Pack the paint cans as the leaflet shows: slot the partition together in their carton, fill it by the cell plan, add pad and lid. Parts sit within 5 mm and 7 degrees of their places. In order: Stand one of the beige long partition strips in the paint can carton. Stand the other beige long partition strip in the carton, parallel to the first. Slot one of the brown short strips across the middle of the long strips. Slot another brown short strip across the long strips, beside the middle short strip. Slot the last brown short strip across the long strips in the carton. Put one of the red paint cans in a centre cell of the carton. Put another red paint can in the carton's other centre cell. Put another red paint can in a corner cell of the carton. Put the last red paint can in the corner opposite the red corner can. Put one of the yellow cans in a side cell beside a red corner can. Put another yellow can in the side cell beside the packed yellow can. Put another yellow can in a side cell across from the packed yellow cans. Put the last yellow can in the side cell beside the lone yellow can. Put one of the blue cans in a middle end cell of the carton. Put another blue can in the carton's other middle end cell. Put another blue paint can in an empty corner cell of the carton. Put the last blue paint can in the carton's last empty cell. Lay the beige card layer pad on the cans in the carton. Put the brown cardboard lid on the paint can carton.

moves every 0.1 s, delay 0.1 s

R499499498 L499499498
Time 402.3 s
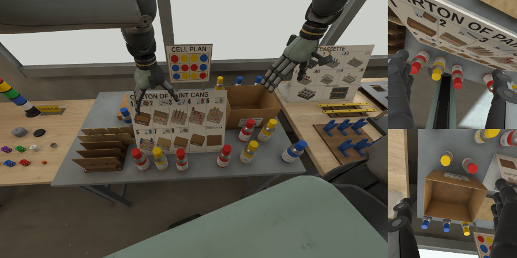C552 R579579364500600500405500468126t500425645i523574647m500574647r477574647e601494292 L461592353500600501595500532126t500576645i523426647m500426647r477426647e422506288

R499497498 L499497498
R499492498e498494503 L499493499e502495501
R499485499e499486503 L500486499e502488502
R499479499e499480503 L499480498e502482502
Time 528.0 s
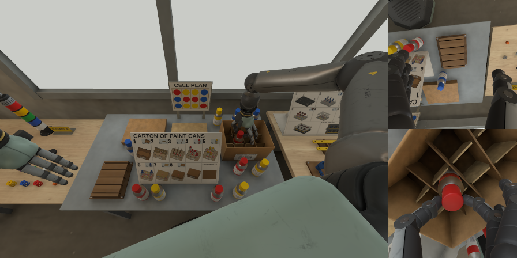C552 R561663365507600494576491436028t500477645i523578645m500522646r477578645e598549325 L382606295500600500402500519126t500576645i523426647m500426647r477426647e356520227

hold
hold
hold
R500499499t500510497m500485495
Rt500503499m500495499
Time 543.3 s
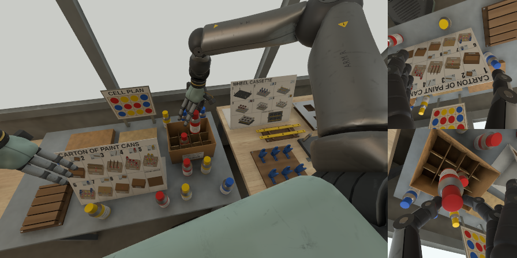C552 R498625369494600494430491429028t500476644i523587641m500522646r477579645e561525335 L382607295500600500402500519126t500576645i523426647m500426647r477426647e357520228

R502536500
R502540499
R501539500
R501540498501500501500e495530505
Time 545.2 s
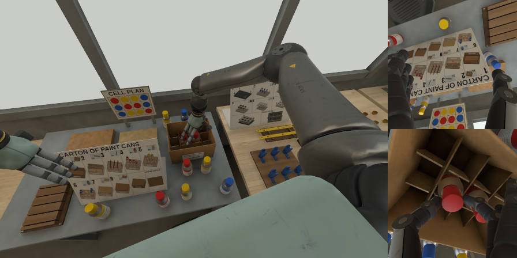C552 R499665369494600495430492429031t500475644i523587641m500524646r477579645e556550340 L382607295500600500402500519126t500576645i523426647m500426647r477426647e357520228

Rt500498500m500501500
Rt500498500m500501500
hold
Ri500504498m500501500r500505497
Ri500508494r500513492
Rm500502500r500517489
Ri500506496
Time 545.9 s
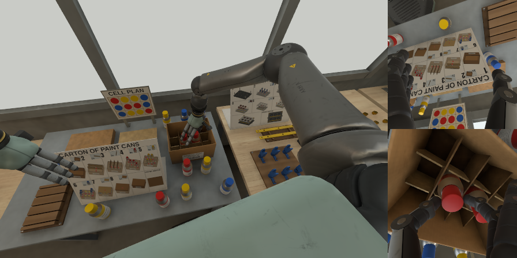C552 R499665369494600495430492429035t500473645i523590639m500525646r477586641e556550340 L382607295500600500402500519126t500576645i523426647m500426647r477426647e357520228

R501497500t500498500i500512490m500502500r500510493
R501486500t500495500m500505500r500507495
R500475498i500509492r500506495
R499469493500499500500
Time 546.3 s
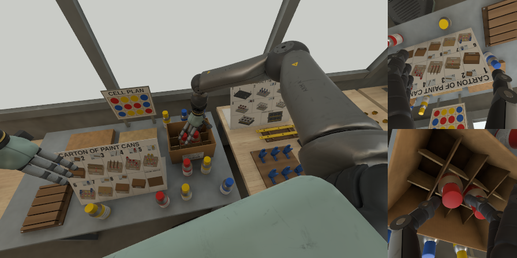C552 R499661369494600495430492429041t500470645i523597634m500528646r477599632e557549340 L382607295500600500402500519126t500576645i523426647m500426647r477426647e357520227

R497471485500497500500i500505495
R493480470500496500500
R490490456499495500500r500501499e501492499
R488498447499494500500e497497500
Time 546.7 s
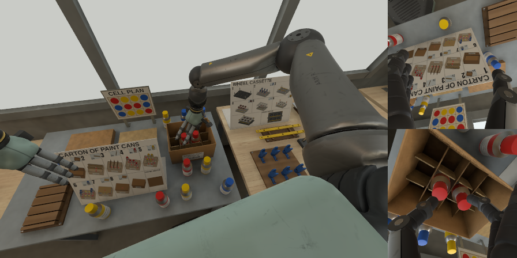C552 R496651360494600495433492426045t500468645i523597634m500531646r477602629e560542339 L382607295500600500402500519126t500576645i523426647m500426647r477426647e356520228

R486500445500493500500e493500501
R486501445499493500500e488502501
R488501449499494500500
R491501459500496500500
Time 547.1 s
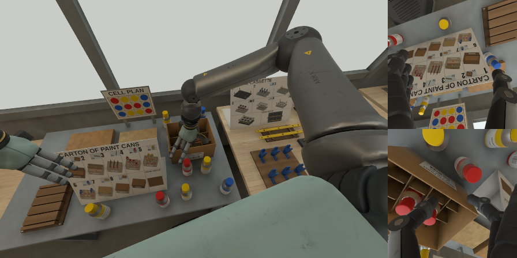C552 R490651338495600493441491420046t500468645i523597634m500531646r477602629e558541339 L382607295500600500402500519126t500576645i523426647m500426647r477426647e357520228

R493500472500497500500
R497500485
hold
hold
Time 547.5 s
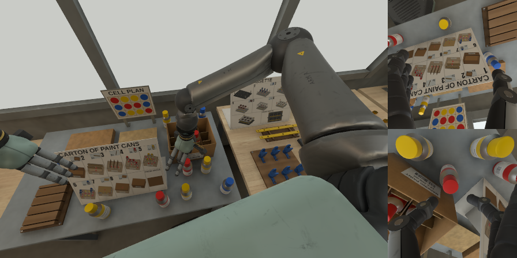C552 R487651327495600493444492418046t500468645i523597634m500531646r477602629e554542340 L382606295500600500402500519126t500576645i523426647m500426647r477426647e357520228

hold
hold
R502509498t500501500m500499500
R502518498t500503500m500495499r500499501
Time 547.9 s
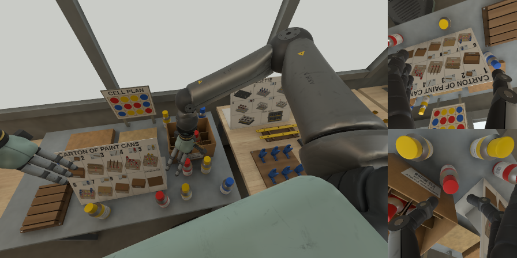C552 R487652327495600493444492418046t500468645i523597634m500531646r477602629e554542340 L382606295500600500402500519126t500576645i523426647m500426647r477426647e357520228

R502523498t500501500m500499500r500500501
R502523499t500503500m500495499
R502520499t500499500i500504496m500501500
R502516499e495509500
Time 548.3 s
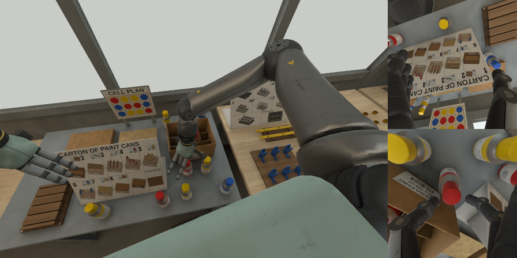C552 R488662327496600493444492418040t500470645i523597634m500528646r477603629e552548340 L382606295500600500402500519126t500576645i523426647m500426647r477426647e357520228

R501509499m500502501
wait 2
Rt500501500i500505495m500499500
Rt500505500m500495500
Rt500508500m500492500
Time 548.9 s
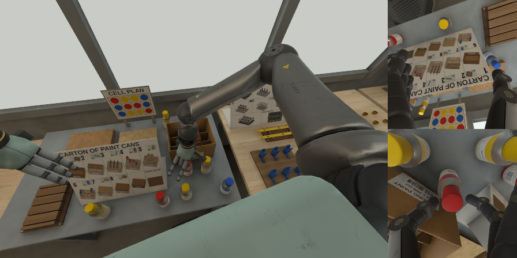C552 R488666327495600493444492418043t500469645i523597634m500529647r477602629e551551340 L382607295500600500402500519126t500576645i523426647m500426647r477426647e357520228

Rt500511500m500489500
Rt500501500m500497499
Rt500505499i500503497m500491497r500498502
Rt500509497i500500499m500484494r500495504
